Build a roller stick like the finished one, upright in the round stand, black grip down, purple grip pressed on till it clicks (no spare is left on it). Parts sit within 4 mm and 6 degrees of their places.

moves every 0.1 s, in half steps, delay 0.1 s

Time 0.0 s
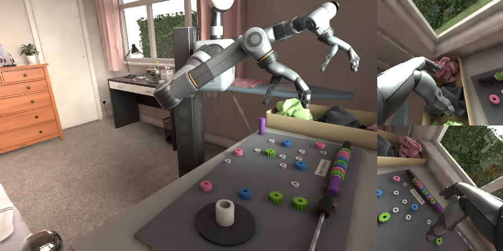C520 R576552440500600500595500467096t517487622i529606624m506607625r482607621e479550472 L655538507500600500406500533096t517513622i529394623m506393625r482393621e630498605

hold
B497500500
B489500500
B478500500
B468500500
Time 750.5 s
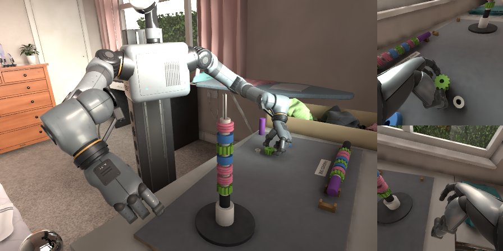C520 R476577349528591531560509420029t517514608i527578609m506544574r487540567e411548434 L579613473454588491464491593019t517479608i526430609m506456570r487460561e565564586

L500468500
Lm500500497r500499497
hold
L500500500
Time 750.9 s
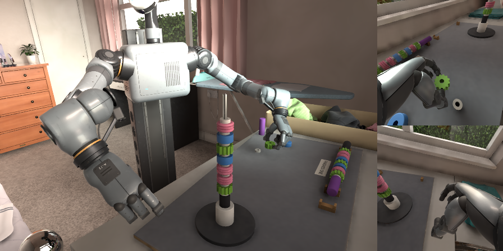C520 R476577349528591531560509420029t517514608i527578609m506544574r487540567e411548434 L579609473454588491464491593019t517479608i526430609m506456566r487459558e566563586

L499498498m500500497r500499498
L493490490
L486480478
L477462458
L467444437500502500500
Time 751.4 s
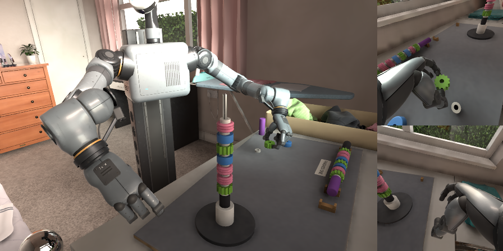C520 R476577349528591531560509420029t517514608i527578609m506544574r487540567e411548434 L577606469454588491464491593019t517479608i526430609m506456564r487458556e568563582

L461438429
L461436429
L460436428m500499500r500499500
L460434428498502501500
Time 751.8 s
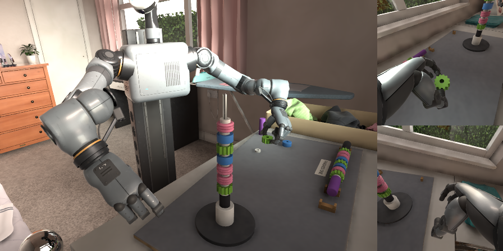C520 R475577349528591531560509420029t517514608i527578609m506544574r487540567e411548434 L569592454454588492465490593019t517479608i526430609m506456563r487458556e574563568

L461436429
L460436428
L460436428
L460434428499502498500
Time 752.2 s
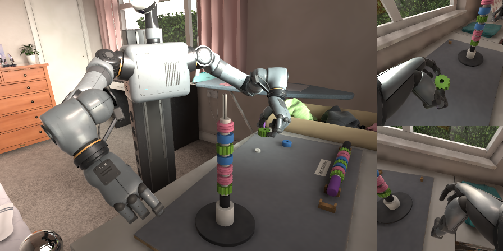C520 R476577349528591531560509420029t517514608i527578609m506544574r487540567e411548434 L560578438453588492466490594019t517479608i526430609m506455563r486457556e577561549

L461434429
L461436429
L460436428
L460436428498502501500
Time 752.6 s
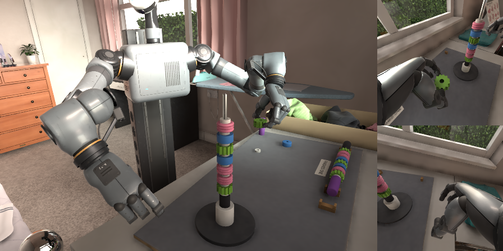C520 R476577349528591531560509420029t517514608i527578609m506544574r487540567e411548434 L551564422454588493467490594019t517479608i526430609m506455563r486457556e576556529

L460434430
L460434430
L461434429
L460436428500502500500
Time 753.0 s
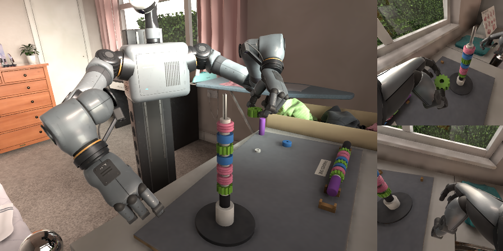C520 R476577349528591531560509420029t517514608i527578609m506544574r487540567e411548434 L542549406453588493469490594019t517478608i526430609m506455563r486457556e571546510

L460436428
L461436429
L461438432497500500500
L464442437
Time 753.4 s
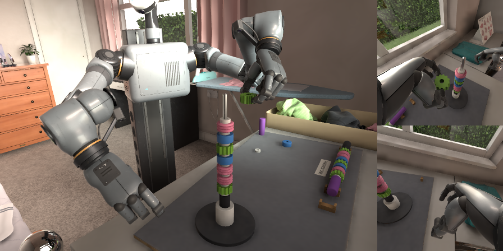C520 R475577349528591531560509420029t517514608i527578609m506544574r487540567e411548434 L534535390453588495470490595019t517478608i526430609m506455563r486457556e560533494

L473456453
L485472469
L495486486
hold
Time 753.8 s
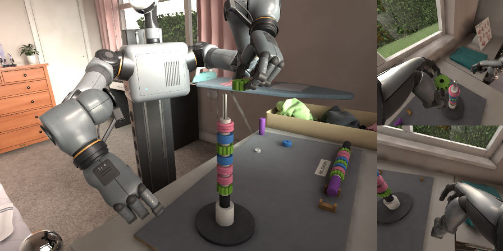C520 R475577349528591531560509420029t517514608i527578609m506544574r487540567e411548434 L528526381453588494470491595019t517478608i526430609m506455563r486457556e553525487

hold
hold
hold
L483500497
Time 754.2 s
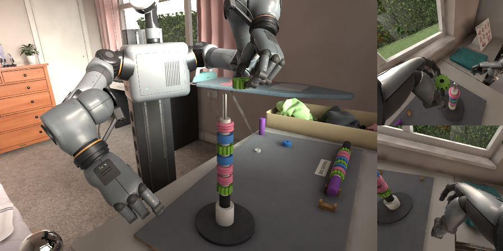C520 R475577349528591531560509420029t517514608i527578609m506544574r487540567e411548434 L528526381453588494470491595019t517478608i526430609m506455563r486457556e553525488

L466500495501500502500
L461500494
L465502496500500503500
L476506498
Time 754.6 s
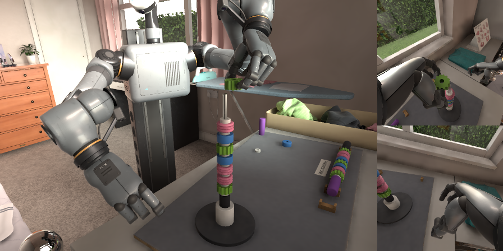C520 R475577349528591531560509420029t517514608i527578609m506544574r487540567e411548434 L521527379452588494470490595019t517478608i526430609m506455563r486457556e550525486

L490508500
L496510501
L498512501
L500516500
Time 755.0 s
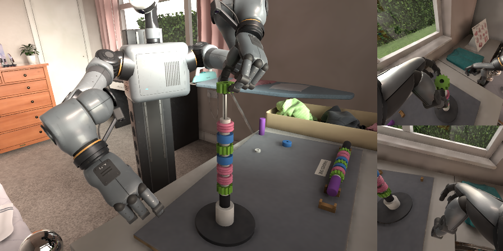C520 R476577349528591531560509420029t517514608i527578609m506544574r487540567e411548434 L519529379452587494470490595019t517478608i526430609m506455563r486457556e550527486

L500524500
L500540500
L500556500
L500552500
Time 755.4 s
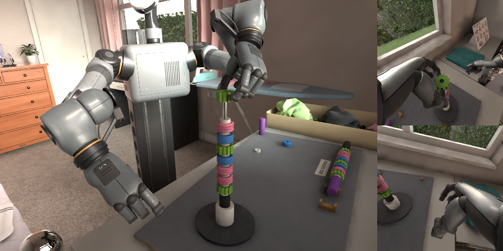C520 R475577349528591531560509420029t517514608i527578609m506544574r487540567e411548434 L519536379452587494470490595019t517478608i526430609m506455563r486457556e551532487

L500536500t500495499i499506498
L500518500500498500500t500498499i500502499
L498504501t500501500i500499500
L500498503500498500500i500498500
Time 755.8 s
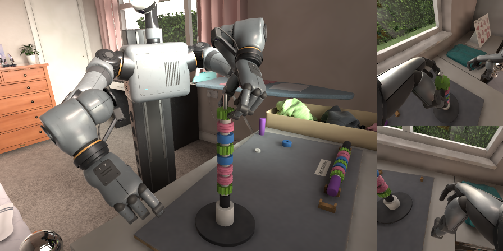C520 R475577349528591531560509420029t517514608i527578609m506544574r487540567e411548434 L519543379452587493469490595019t517478608i526430609m506455563r486457556e551535488

L504498502500496500500t500503500i500498500
L517498503t500503500i500498500
L535500507t501497500i500503500m500501511r500503510e520494510
L557508528500502500500t501496499i500503499
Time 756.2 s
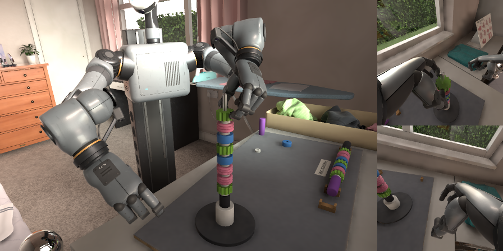C520 R475577349528591531560509420029t517514608i527578609m506544574r487540567e411548434 L523543380452587492467490594023t517481608i526428609m506455565r487458558e554535489

L568520550502506499500t501498500i500502500m500501510
L560534570502508499500i500501500
L542546583499508498500t500498500i500504499m500500499r500500499
L534552589499508498500t500501500i500501500m500499500r500500501
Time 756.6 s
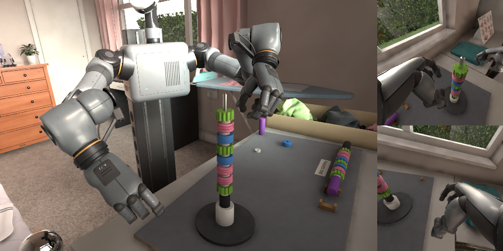C520 R476577349528591531560509420029t517514608i527578609m506544574r487540567e411547434 L534548392452588494471490595018t518479608i526430609m506456575r487460566e565544502

L530552589502510499500t500497499i500503499m500500499r500500499
L530554589502510499500t500499500i500498500m500500501r500500501
L533554590502510499500i500499500
L533554590502510499500
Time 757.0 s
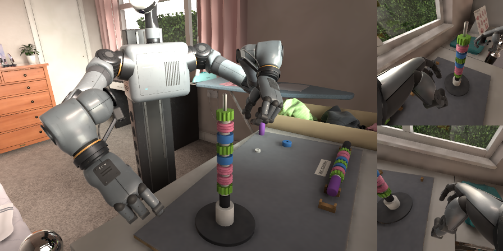C520 R475577349528591531560509420029t517514608i527578609m506544574r487540567e411547434 L543562414453588497478491597015t518476607i526432608m506456574r487460566e573555522

L532552588502510499500
L532552588502510499500
L530554589502510499500
L533554590502510499500
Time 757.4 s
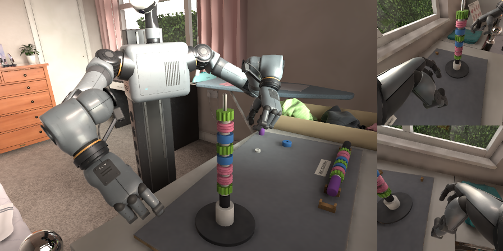C520 R475577349528591531560509420029t517514608i527578609m506544574r487540567e411547434 L549573434455589501485491598016t518476608i526431609m506456575r487460567e577560543

L533552590502510499500
L532552588502510499500
L532554588502510499500
L532554588502510499500
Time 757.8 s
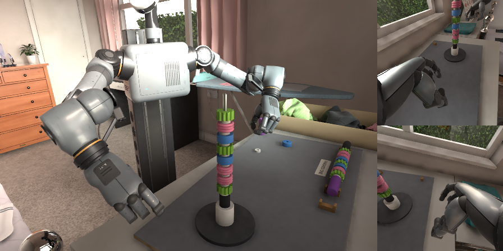C520 R475577349528591531560509420029t517514608i527578609m506544574r487540567e411547434 L557585453456590504492491599016t518476608i526431609m506456575r487460567e576561564

L532552588500510497500
L532552588499510498500
L532552588502510499500
L530552587502510499500
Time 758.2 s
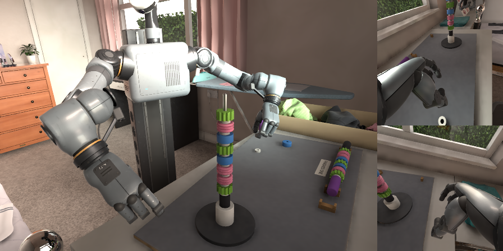C520 R475577349528591531560509420029t517514608i527578609m506544574r487540567e411547434 L563595471457590506498492600016t518476608i526431609m506456575r487460567e570559582

L528550581502510499500
L522536561
L514522539502504499500
L507512520
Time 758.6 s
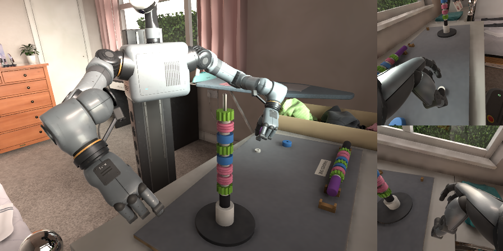C520 R476577349528591531560509420029t517514608i527578609m506544574r487540567e411547434 L569605486459591508503492600016t518476608i526431609m506456575r487460567e565558592

hold
hold
hold
hold
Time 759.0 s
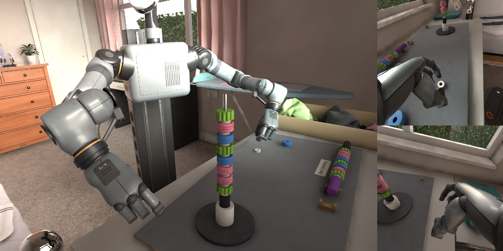C520 R475577349528591531560509420029t517514608i527578609m506544574r487540567e411548434 L569606488459591509504492600016t518476608i526431609m506456575r487460567e565558593

L500510493
L501524484
L500540476
L499548471
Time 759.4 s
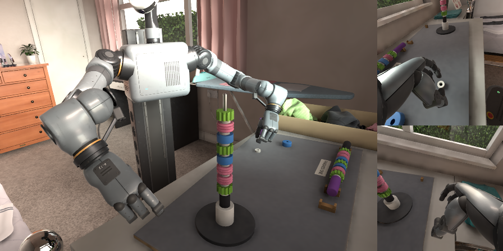C520 R475577349528591531560509420029t517514608i527578609m506544574r487540567e411548434 L569609485459591510504491600016t518476608i526431609m506456575r487460567e566560589

L499544478
L500532490t500497500i500502500
L499516498t500495500i500504500
L498504501500498500500i500504500
